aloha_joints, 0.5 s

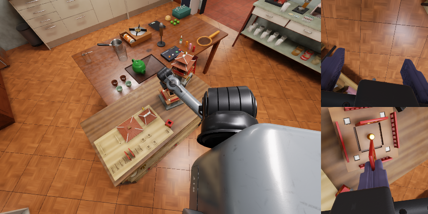R joints -19 15 44 108 5 -100 9, 204 -645 1052, -19 -34 -92, -77 -54 36, 4. L joints -1 -4 43 111 -7 -107 -36, 320 480 1028, 0 0 -100, 0 -100 0, 94. Torso joints 656. Base. Head -80 60. Camera 172 -65 1772, 9 -49 -87, -98 -18 0
[-0.017, -0.069, 0.749, 1.933, -0.129, -1.876, -0.628, 1.00, -0.324, 0.264, 0.760, 1.889, 0.091, -1.742, 0.150, 0.04, 0.656, 0.000, 0.000, 0.000, -1.390, 1.049]

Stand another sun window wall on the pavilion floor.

[-0.017, -0.068, 0.749, 1.933, -0.129, -1.876, -0.627, 1.00, -0.276, 0.366, 0.805, 1.646, 0.066, -1.701, 0.100, 0.00, 0.656, 0.000, 0.000, 0.000, -1.388, 1.050]
